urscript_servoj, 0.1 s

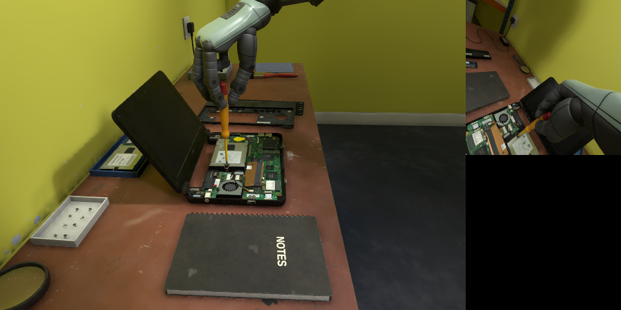R joints -53 9 86 37 -77 -68, 272 472 162, -1 8 -100, -46 88 7, 4, tips 21 45 148, 32 66 149, 8 69 149, -14 52 67. Torso joints 818. Camera -289 379 359, 86 13 -49, 13 -99 -4
servoj([-0.9239, 0.1612, 1.5042, 0.6463, -1.3418, -1.1853])
rq_move(247)
set_thumb([0.021, 0.045, 0.148])
set_index([0.032, 0.066, 0.149])
set_middle([0.008, 0.069, 0.149])
set_ring([-0.014, 0.052, 0.067])
set_torso([0.818])

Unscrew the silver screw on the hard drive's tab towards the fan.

servoj([-0.9075, 0.2532, 1.3762, 0.6977, -1.4823, -1.4091])
rq_move(255)
set_thumb([0.020, 0.060, 0.142])
set_index([0.030, 0.059, 0.147])
set_middle([0.008, 0.058, 0.144])
set_ring([-0.014, 0.051, 0.068])
